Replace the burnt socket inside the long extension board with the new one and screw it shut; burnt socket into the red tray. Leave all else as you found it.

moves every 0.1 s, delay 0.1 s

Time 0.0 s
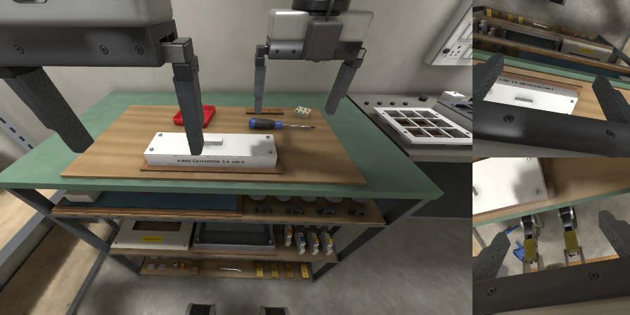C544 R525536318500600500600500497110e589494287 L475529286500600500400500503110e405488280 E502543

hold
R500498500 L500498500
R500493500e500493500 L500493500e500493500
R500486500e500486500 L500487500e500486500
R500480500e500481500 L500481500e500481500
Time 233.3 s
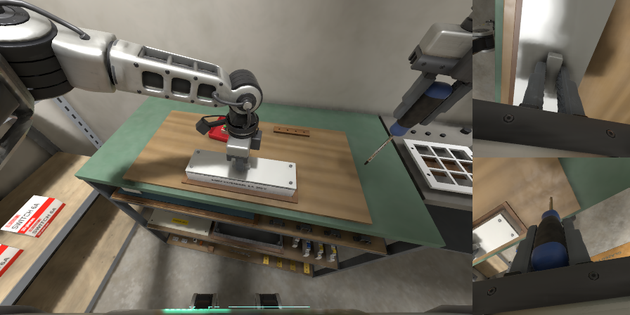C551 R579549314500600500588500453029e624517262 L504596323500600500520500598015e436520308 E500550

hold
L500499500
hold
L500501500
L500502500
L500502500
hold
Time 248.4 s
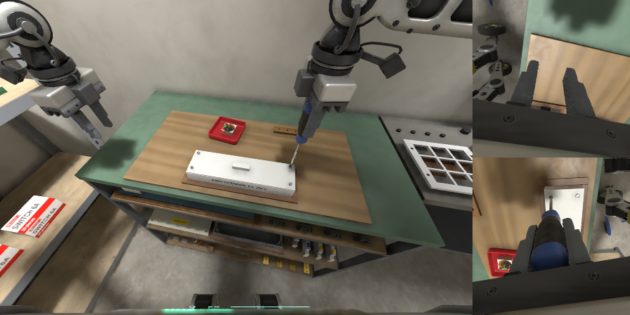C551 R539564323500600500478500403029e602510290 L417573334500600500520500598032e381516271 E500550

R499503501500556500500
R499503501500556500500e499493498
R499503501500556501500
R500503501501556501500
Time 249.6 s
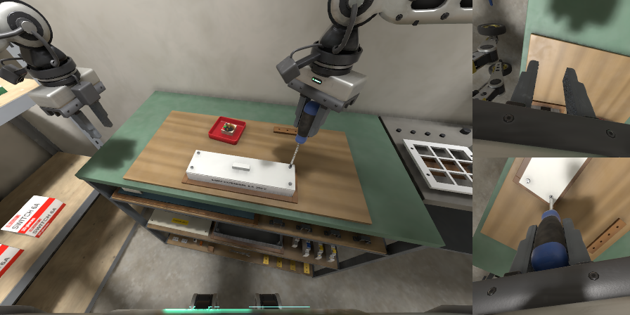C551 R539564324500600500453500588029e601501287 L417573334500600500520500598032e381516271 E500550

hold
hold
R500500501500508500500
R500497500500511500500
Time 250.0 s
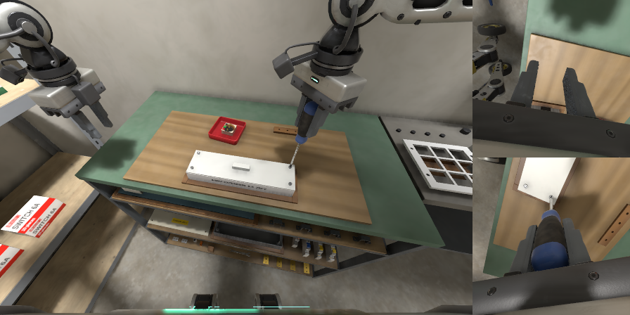C551 R539564324500600500459500591029e600501287 L417573334500600500520500598032e381516271 E500550

R500496500501488500500
R500496499501460500500
R500499500500447500500
R500500500499444500500
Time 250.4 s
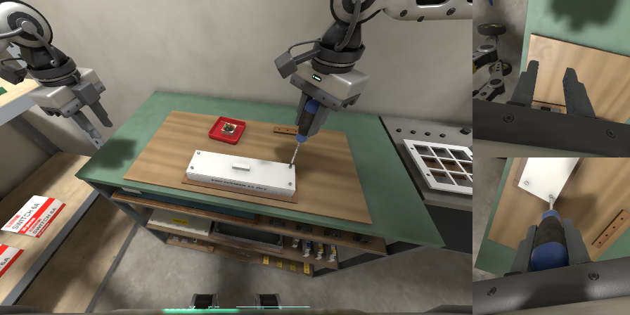C551 R539563323500600501433500574029e601503288 L417573334500600500520500598032e381516271 E500550

R500500500500444500500e502506501
R500499500500444500500
R500499500500444500500
R500500500500445500500
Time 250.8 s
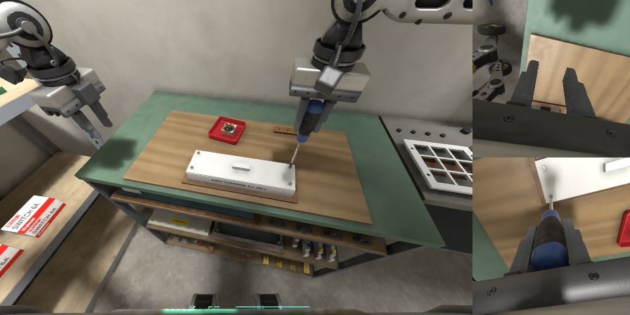C551 R539562323500600500400500501029e602506289 L417573334500600500520500598032e381516271 E500550

R500500499500445500500e501505501
R500500499500444500500
R500500500500444500500
R500500500500444500500
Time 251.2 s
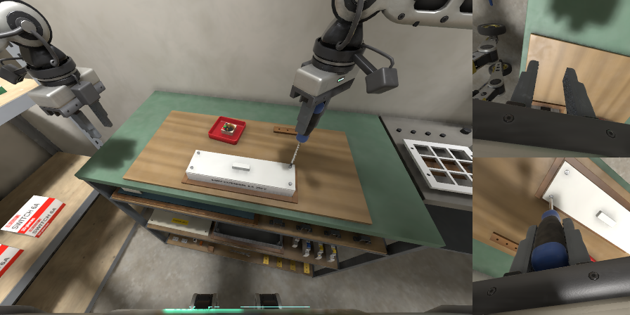C551 R539562323500600500432500427029e602509289 L417573334500600500520500598032e381516271 E500550

R501500500500444500500e502504500
R500500500500444500500
R500500500500444500500
R500500500500444500500
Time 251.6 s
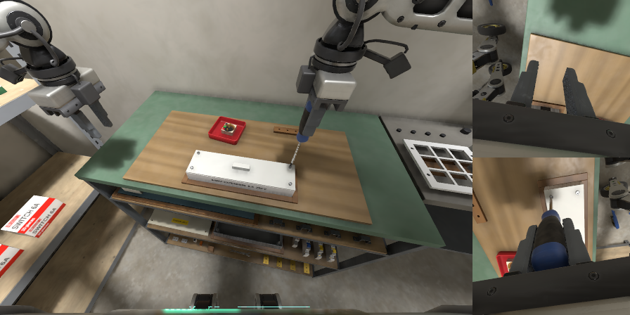C551 R539562323500600500508500400029e603511290 L417573334500600500520500598032e381516271 E500550

R501500500500445500500e501503500
R500499500500445500500
R500500500500444500500
R500500500500444500500
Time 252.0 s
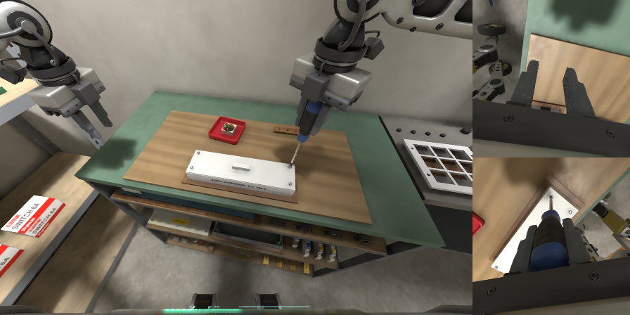C551 R539562323500600500579501438029e603514290 L417573334500600500520500598032e381516271 E500550

R501500500500444499500
R500500500500444499500e500503501
R500500500500444500500
R500500500500447500500
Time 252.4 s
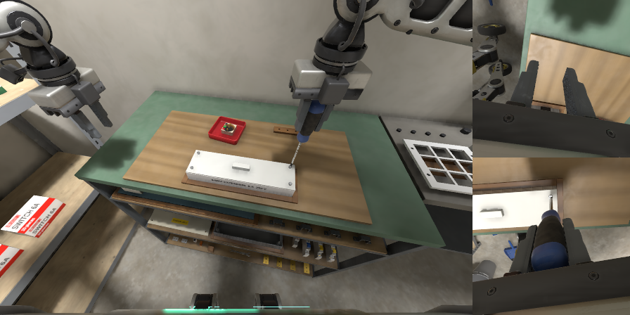C551 R539562323500600500599500517029e603516291 L417573333500600500520500598032e381516271 E500550

R500503500500459500500
R499506500500477500500
R500504500500510500500e501498499
R500504500500540500500e500495499
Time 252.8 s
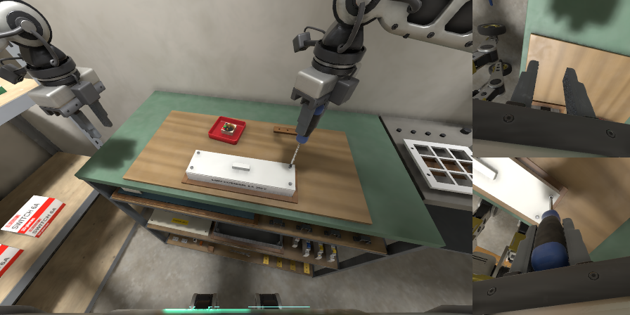C551 R539563323500600500580500560029e603517291 L417573334500600500520500598032e381516271 E500550

R500504500500554500500e500496499
R500503500500556500500e500497499
R500503500500557500500
R500503500500557500500
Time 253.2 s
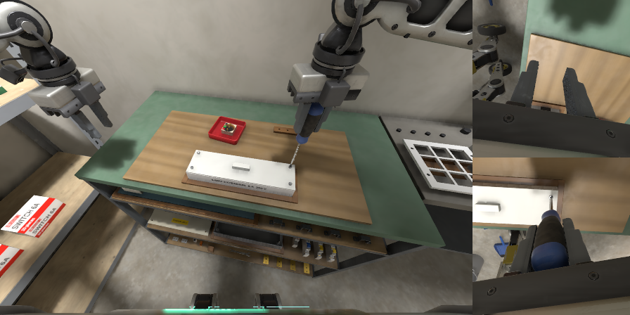C551 R539563323500600500599500488029e603515291 L417573334500600500520500598032e381516271 E500550

R500503500500557500500
R500503500500557500500e500495499
R500503500500557500500
R500503500500557500500
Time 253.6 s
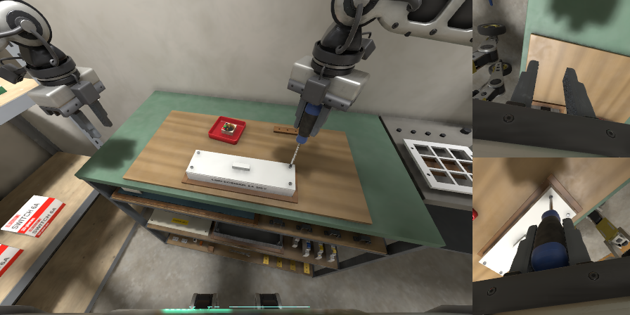C551 R539564323500600500558500419029e603513290 L417573334500600500520500598032e381516271 E500550

R500503500500557501500e500494498
R500503500500557501500
R500503500500557500500
R500503500500557500500
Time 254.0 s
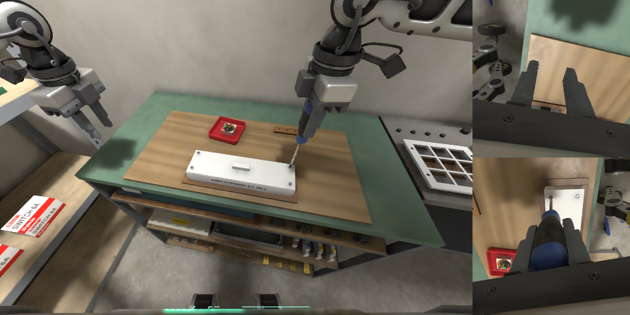C551 R539564323500600500479500402029e603511290 L417573334500600500520500598032e381516271 E500550

R500503500500557500500e499493498
R500503500500557500500 L500500500
R500503500500557500500
R500503501500558500500
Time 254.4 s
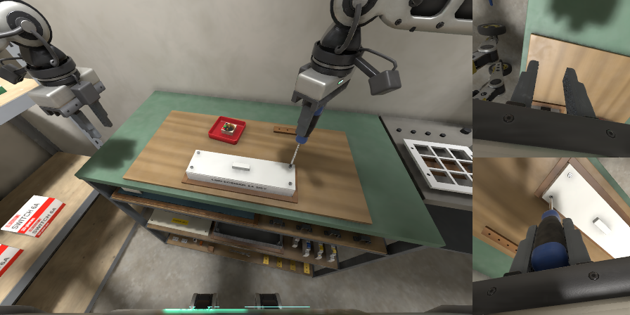C551 R539563323500600500414500449029e602508289 L417573333500600500520500598032e381516271 E500550

R500503501500558500500e500493498
R500503501500557500500
R500503500500557500500
R500503500500557500500
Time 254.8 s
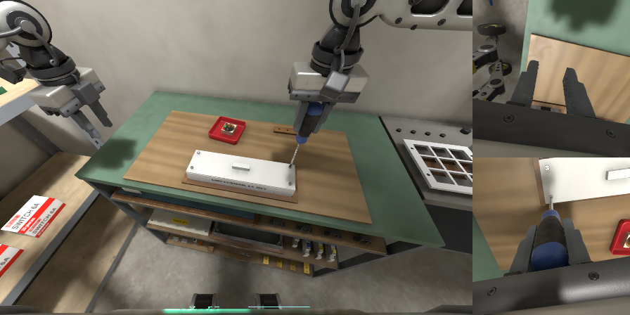C551 R539564324500600500405500530029e602506289 L417573333500600500520500598032e381516271 E500550

R500503500500557500500e499491497
R500503500500553500500
R500503500500534500500
hold
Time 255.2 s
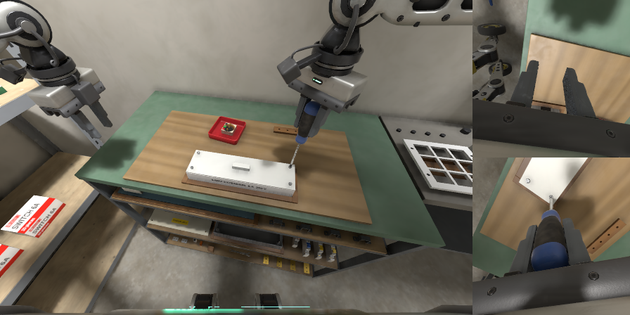C551 R539564324500600500452500588029e601502288 L417573333500600500520500598032e381516271 E500550

R501503501500503501500
hold
R500503500
R500502500500502500500
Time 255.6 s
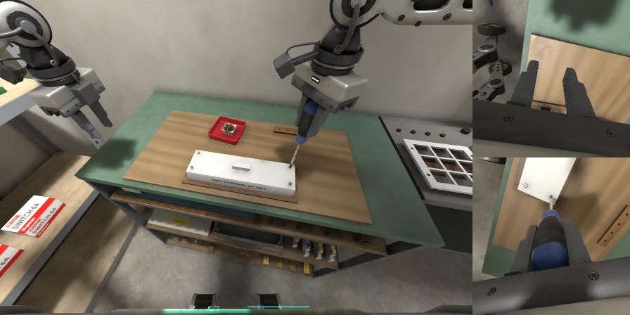C551 R539564324500600500457500590029e601503288 L417573333500600500520500598032e381516271 E500550

R500500500500509500500
R500497500500511500500
R500496500500488500500
R500497500500461500500
